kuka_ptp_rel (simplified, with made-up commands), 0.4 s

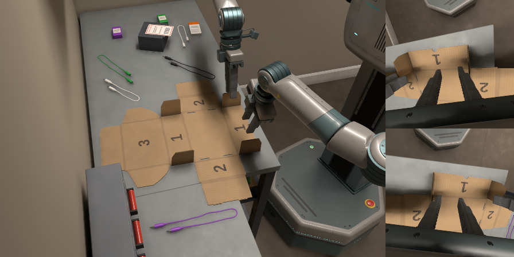R joints 74 57 -84 126 81 -74 86, 498 -218 112, 7 25 -97, 30 92 26, 40. L joints 75 18 -84 105 79 -79 68, 534 -65 109, -1 -27 -96, 31 92 -26, 40. Torso joints 727. Base. Camera 1104 540 983, -34 -58 -74, -86 50 1

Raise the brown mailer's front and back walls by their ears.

R: PTP_REL {A1 4.00, A2 -6.60, A3 -1.43, A4 -21.94, A5 9.78, A6 -7.67, A7 -15.34}
R: GRIP(55.5)
L: PTP_REL {A1 -4.77, A2 3.03, A3 -7.91, A4 17.63, A5 -40.04, A6 -4.31, A7 16.93}
L: GRIP(54.6)
SET_torso({t1 -1.6})
